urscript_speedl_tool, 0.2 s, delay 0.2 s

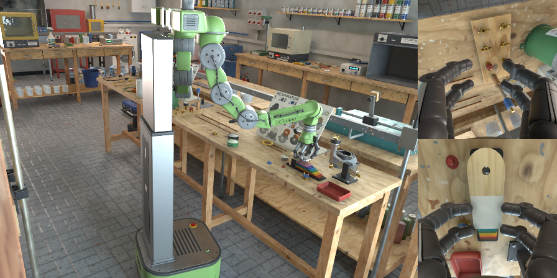R 504 692 1550, 1 100 0, 81 -1 58, 37, tips 19 -27 131, 18 26 130, -18 26 130, -18 -26 130. L -150 554 2326, -2 95 31, -43 -29 86, 44, tips 18 30 146, 18 -30 146, -18 -30 147, -18 30 146. Base. Camera 1574, 2 37 93, 100 -5 0

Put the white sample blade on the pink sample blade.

speedl(in_tool([-0.001, -0.001, 0.043, 0.00, 0.00, 0.00]), a=5) # right
rq_move(210) # right
set_thumb([0.000, 0.000, 0.000]) # right
set_index([0.000, 0.000, 0.000]) # right
set_middle([0.000, 0.000, 0.000]) # right
set_ring([0.000, 0.000, 0.000]) # right
speedl(in_tool([0.000, 0.000, 0.000, 0.00, 0.00, 0.00]), a=5) # left
rq_move(166) # left
set_thumb([0.000, 0.000, 0.000]) # left
set_index([0.000, 0.000, 0.000]) # left
set_middle([0.000, 0.000, 0.000]) # left
set_ring([0.000, 0.000, 0.000]) # left
set_base([0.000, 0.000, 0.00])
